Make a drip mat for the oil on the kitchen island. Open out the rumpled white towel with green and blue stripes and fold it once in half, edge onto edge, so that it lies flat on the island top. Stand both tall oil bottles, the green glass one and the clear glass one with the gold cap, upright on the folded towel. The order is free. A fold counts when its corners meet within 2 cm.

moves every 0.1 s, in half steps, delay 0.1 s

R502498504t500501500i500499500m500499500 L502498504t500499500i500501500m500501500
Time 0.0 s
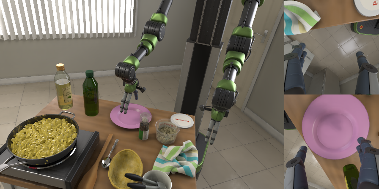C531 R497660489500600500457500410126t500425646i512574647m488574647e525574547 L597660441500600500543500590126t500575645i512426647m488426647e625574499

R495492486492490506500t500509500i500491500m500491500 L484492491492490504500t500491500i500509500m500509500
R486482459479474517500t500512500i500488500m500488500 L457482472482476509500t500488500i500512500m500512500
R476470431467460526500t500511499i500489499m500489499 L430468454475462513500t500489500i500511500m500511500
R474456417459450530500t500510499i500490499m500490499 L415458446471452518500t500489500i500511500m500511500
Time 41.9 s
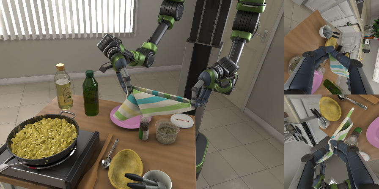C531 R496608439541576450481561577000t500492645i512504647m488504647e513614545 L560608420451565442440426470000t500505643i512497643m488490647e631637519

hold
hold
hold
hold
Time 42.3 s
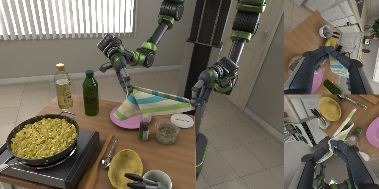C531 R496608439541576450481561577000t500492645i512504647m488504647e513614545 L560608420451564442440426470000t500505643i512497643m488490647e631637519

hold
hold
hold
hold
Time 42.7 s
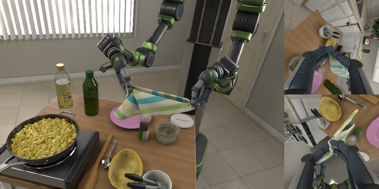C531 R496608439541576450481561577000t500492645i512504647m488504647e513614545 L560608420451564442440426470000t500505643i512497643m488490647e631637519

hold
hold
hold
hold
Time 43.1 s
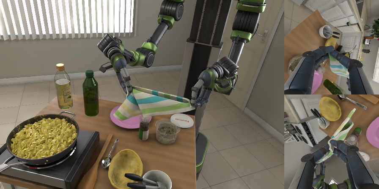C531 R496608439541576450481561577000t500492645i512504647m488504647e513614545 L560608420451564442440426470000t500505643i512497643m488490647e631637519

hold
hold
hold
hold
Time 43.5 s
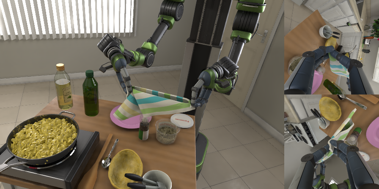C531 R496608439541576450481561577000t500492645i512504647m488504647e513614545 L560608420451564442440426470000t500505643i512497643m488490647e631637519

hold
Rt500527485i500496496m500496496
Ri500500497m500509499
Ri500498497
Ri500492495m500508500
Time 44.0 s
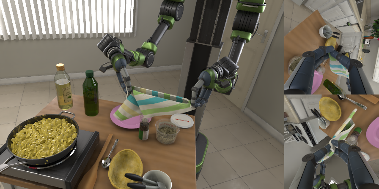C531 R496608439541576450481561577000t500497644i512509647m488510647e513614545 L560608420451564442440426470000t500505643i512497643m488490647e631637519

hold
hold
hold
hold
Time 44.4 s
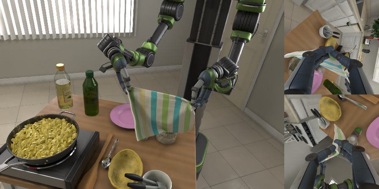C531 R496608439542576450481561577000t500506640i512515647m488519648e513614545 L560608420451564442440426470000t500505643i512497643m488490647e631637519

hold
hold
hold
hold
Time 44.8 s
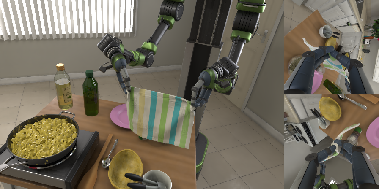C531 R496608439542576450481561577000t500506639i512515647m488520648e513614545 L560608420451564442440426470000t500505643i512497643m488490647e631637519

hold
hold
hold
hold
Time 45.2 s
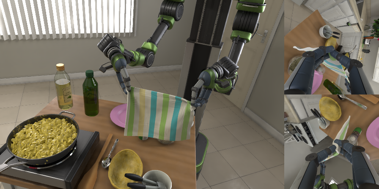C531 R496608439541576450481561577000t500507639i512515647m488520648e513614545 L560608420451564442440426470000t500505643i512497643m488490647e631637519

hold
hold
hold
hold
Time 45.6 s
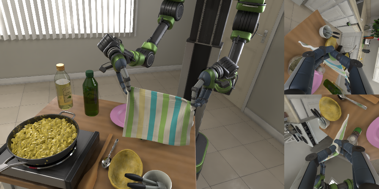C531 R496608439541576450481561577000t500507639i512515647m488520648e513614545 L560608420451564442440426470000t500505643i512497643m488490647e631637519

hold
hold
Rm500490499
Rm500483495
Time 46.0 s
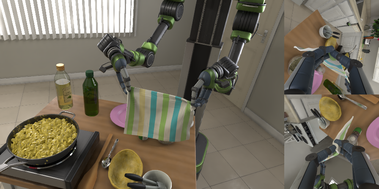C531 R496608439541576450481561577000t500507639i512515647m488520648e513614545 L560608420451564442440426470000t500505643i512497643m488490647e631637519

Rm500483495
Rm500483494
Rm500484494
hold
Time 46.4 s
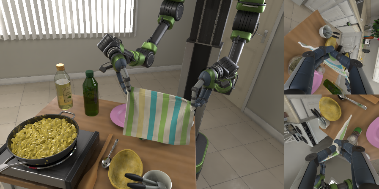C531 R496608439541576450481561577000t500506640i512515647m488516648e513614545 L560608420451564442440426470000t500505643i512497643m488490647e631637519

hold
hold
hold
hold
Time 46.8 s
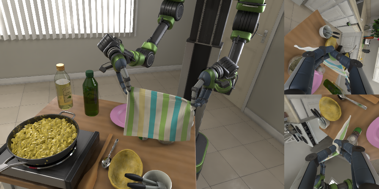C531 R496608439541576450481561577000t500506640i512515647m488516648e513614545 L560608420451564442440426470000t500505643i512497643m488490647e631637519

hold
hold
hold
hold
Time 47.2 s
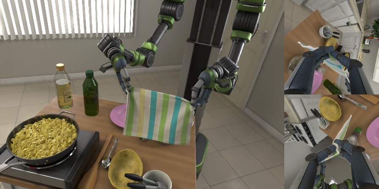C531 R496608439541576450481561577000t500506640i512515647m488516648e513614545 L560608420451564442440426470000t500505643i512497643m488490647e631637519

hold
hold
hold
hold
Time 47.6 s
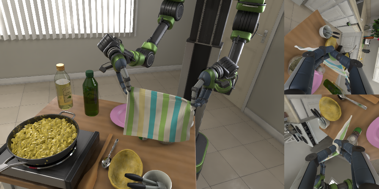C531 R496608439541576450481561577000t500506640i512515647m488516648e513614545 L560608420451564442440426470000t500505643i512497643m488490647e631637519

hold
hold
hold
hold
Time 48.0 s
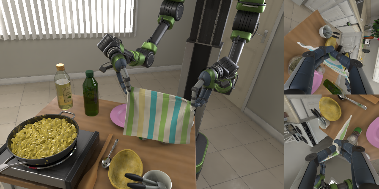C531 R496608439541576450481561577000t500506640i512515647m488516648e513614545 L560608420451564442440426470000t500505643i512497643m488490647e631637519

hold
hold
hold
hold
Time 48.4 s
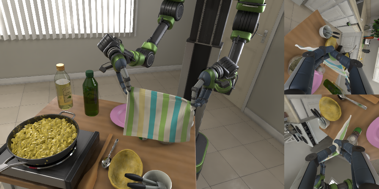C531 R496608439541576450481561577000t500506640i512515647m488516648e513614545 L560608420451564442440426470000t500505643i512497643m488490647e631637519

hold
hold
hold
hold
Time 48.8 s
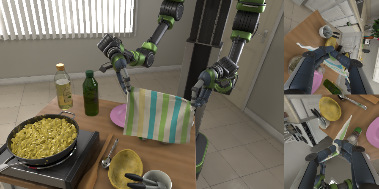C531 R496608439541576450481561577000t500506640i512515647m488516648e513614545 L560608420451564442440426470000t500505643i512497643m488490647e631637519

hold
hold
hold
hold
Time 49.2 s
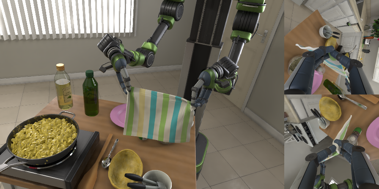C531 R496608439541576450481561577000t500506640i512515647m488516648e513614545 L560608420451564442440426470000t500505643i512497643m488490647e631637519

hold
R502510506506500500500 L502512504498500502500
R502522508514500497500 L500524506494500502500
R501534510520500495500 L498538508492500502500
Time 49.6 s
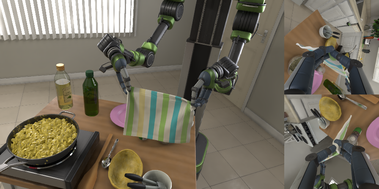C531 R496608439542576450481561577000t500506640i512515647m488516648e513614545 L560608420450564442440426470000t500505643i512497643m488490647e631637519

R501538510522500493500 L499542510490500503500
R501538512522500495500 L499544510488500503500
R501540512522500495500 L499542510488500505500
R503538512522500495500 L499544510488500505500
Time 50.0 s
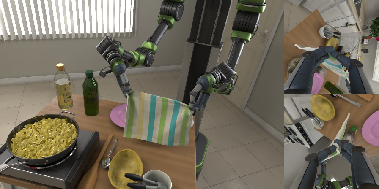C531 R496614440544580459482553583000t500506639i512515647m488516648e513613545 L559614421450561439441424473000t500505643i512497643m488490647e634640524

R503538510520500495500 L498542508490500505500
R502528508516500495500 L500530506492500502500
hold
hold
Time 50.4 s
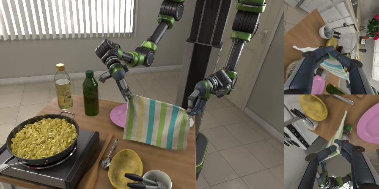C531 R496620442546583467484544588000t500506639i512515647m488516648e512611544 L559621422448556435442421478000t500505643i512497643m488490647e636642529

L502500502
hold
hold
hold
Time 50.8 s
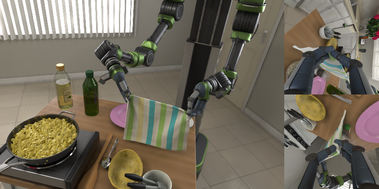C531 R496621442547583469484542589000t500506639i512515647m488516648e512611543 L559622422448556435442421478000t500505643i512497643m488490647e637643530

hold
hold
hold
R502506506508500498500 L502508508
R503514510514500495500 L505516512
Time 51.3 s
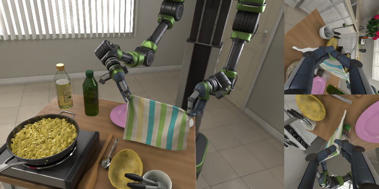C531 R496621442547583469484542589000t500506639i512515647m488516648e512611543 L559622422448556435442421478000t500505643i512497643m488490647e637643530

R502522504518500495500 L503524510
R500524492516500495500 L502526502
R495524476 L497526490
R490522462 L495524478
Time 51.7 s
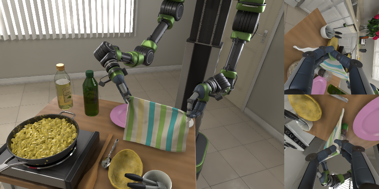C531 R496624442549584475485536592000t500507639i512515647m488516648e512609542 L559625423448556435442421478000t500505643i512497643m488490647e638643531

R485518449 L492520466
R485516443500500502500 L490520460
R485518445494500506500 L490522458502500500500
R487522451489500513500 L490524460504500498500
